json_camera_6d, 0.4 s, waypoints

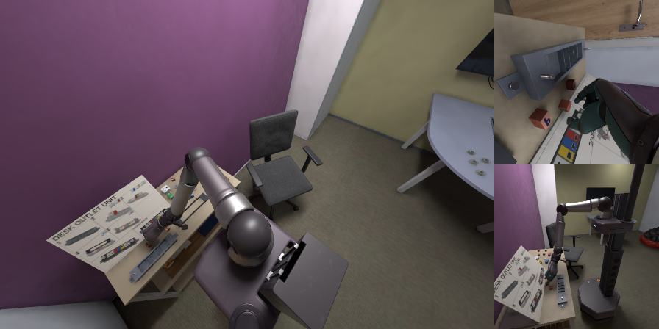R -527 374 911, -65 20 73, -39 73 -55, 20, tips 15 22 125, 15 71 126, 6 44 74, -10 40 66, -22 39 59. Base. Camera 1774, 0 -60 -80
{"arm": {"position": [-0.527, 0.374, 0.911], "rotation": [0.647, 0.650, 0.399, -0.395, 0.733, -0.553], "gripper": 0.020, "thumb": [0.015, 0.022, 0.125], "index": [0.015, 0.071, 0.126], "middle": [0.006, 0.044, 0.074], "ring": [-0.010, 0.040, 0.066], "little": [-0.022, 0.039, 0.059]}, "base": [0.000, 0.000, 0.000]}

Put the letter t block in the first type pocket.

{"arm": {"position": [-0.526, 0.391, 0.924], "rotation": [0.653, 0.640, 0.405, -0.379, 0.739, -0.557], "gripper": 0.006, "thumb": [0.014, 0.032, 0.125], "index": [0.015, 0.061, 0.126], "middle": [0.006, 0.044, 0.075], "ring": [-0.010, 0.040, 0.066], "little": [-0.022, 0.040, 0.059]}, "base": [0.000, 0.001, 0.000]}
